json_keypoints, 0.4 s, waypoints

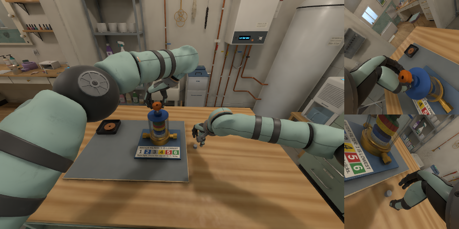R 560 -105 53, 0 0 -100, 94 34 0, 44, tips 13 11 104, 18 67 105, 3 67 105. L 595 72 212, 0 1 -100, -5 -100 -1, 30, tips 12 -19 104, 18 -62 105, 4 -61 105. Base. Head 1 28. Camera 155 0 488, 81 2 -59, 2 -100 0
{"right": {"points": [559.5, -105.5, 173.2, 529.7, -116.3, 53.1, 589.7, -94.4, 53.2], "thumb": [12.6, 10.7, 104.5], "index": [18.1, 67.3, 105.3], "middle": [3.0, 67.1, 104.8]}, "left": {"points": [594.7, 71.2, 332.2, 593.6, 47.3, 212.1, 595.9, 96.9, 212.4], "thumb": [12.3, -18.9, 104.3], "index": [18.2, -61.9, 105.4], "middle": [3.5, -60.6, 105.4]}, "base": [0.0, 0.0, 0.000], "head": [0.024, 0.495]}

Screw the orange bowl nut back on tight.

{"right": {"points": [561.1, -105.4, 172.2, 531.1, -116.2, 52.2, 591.0, -94.3, 52.2], "thumb": [12.7, 10.9, 104.5], "middle": [3.0, 66.6, 104.8]}, "left": {"points": [596.7, 71.2, 310.7, 594.2, 61.0, 190.6, 598.1, 83.6, 190.8], "thumb": [13.0, -31.2, 101.8], "index": [17.5, -52.0, 103.7], "middle": [3.4, -55.0, 103.8]}, "base": [0.0, -0.1, 0.000]}
